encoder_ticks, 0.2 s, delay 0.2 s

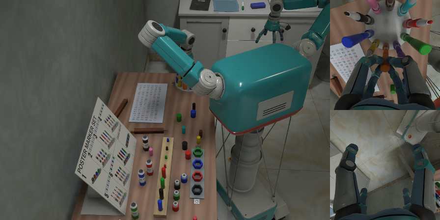R joints 137 91 -121 129 116 -77 -19, 340 -320 225, 1 0 -100, 31 95 0, 126, tips 0 -73 123, 72 0 123, 0 72 123, -72 0 123. L joints 123 59 -115 121 -72 58 -15, 401 185 143, 7 0 -100, 4 -100 0, 11, tips 0 13 121, 12 0 122, 0 -11 121, -12 0 121. Torso joints 349. Base. Camera -950 879 1259, 68 -28 -68, -41 -91 -4
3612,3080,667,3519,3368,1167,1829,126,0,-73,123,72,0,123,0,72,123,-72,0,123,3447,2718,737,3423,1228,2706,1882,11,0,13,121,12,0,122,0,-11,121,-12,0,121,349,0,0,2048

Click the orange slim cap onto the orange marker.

3614,3081,668,3519,3369,1165,1829,126,0,-73,123,72,0,123,0,72,123,-72,0,123,3459,2731,749,3422,1253,2731,1867,18,0,17,121,17,0,122,0,-16,121,-16,0,121,349,0,0,2048
